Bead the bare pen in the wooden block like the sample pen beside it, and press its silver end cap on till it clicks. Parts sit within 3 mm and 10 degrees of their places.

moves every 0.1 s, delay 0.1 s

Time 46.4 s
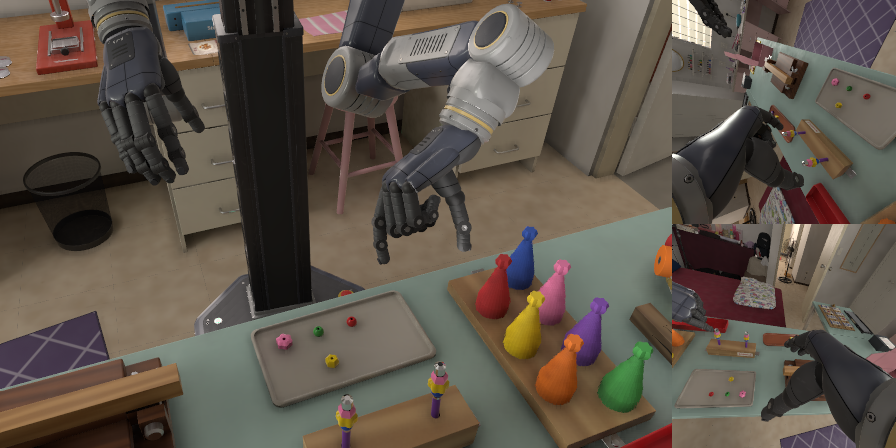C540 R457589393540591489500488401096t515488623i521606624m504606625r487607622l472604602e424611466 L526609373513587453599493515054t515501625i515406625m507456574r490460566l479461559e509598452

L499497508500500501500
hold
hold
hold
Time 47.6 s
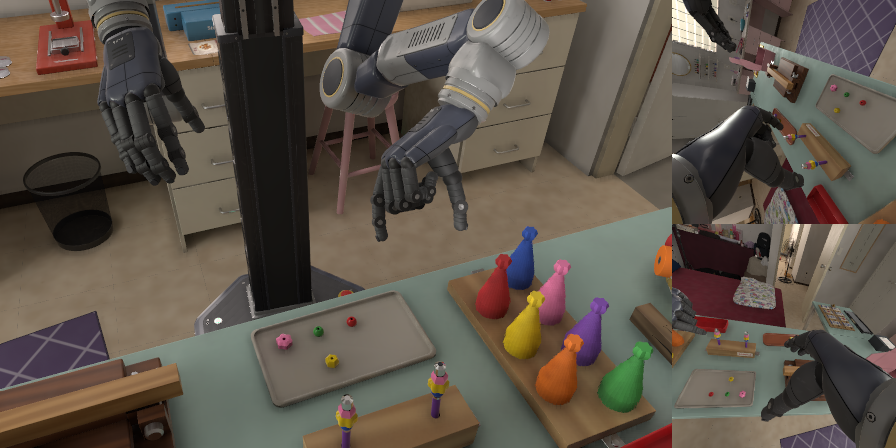C540 R457589393540591489500488401096t515488623i521606624m504606625r487607622l472604602e424611466 L525607378512587451599495515054t515501625i515406625m507456574r490460566l479461559e508599455

hold
hold
hold
hold
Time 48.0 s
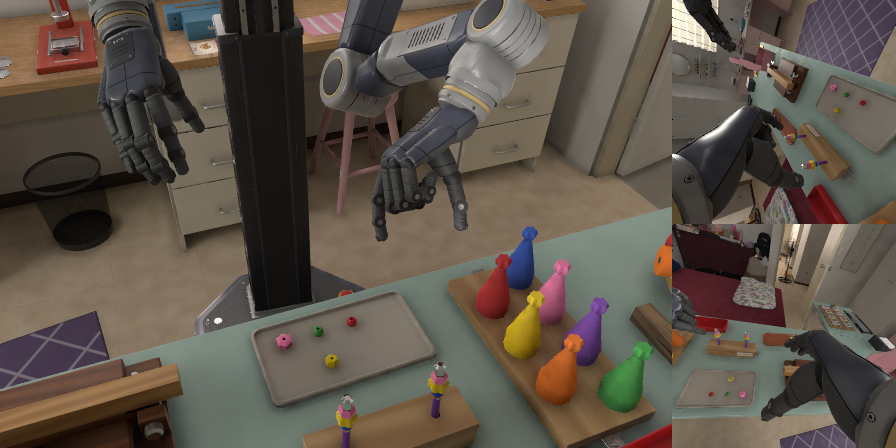C540 R457589393540591489500488401096t515488623i521606624m504606625r487607622l472604602e424611466 L525607378512587451599495515054t515501625i515406625m507456574r490460566l479461559e508599455

done
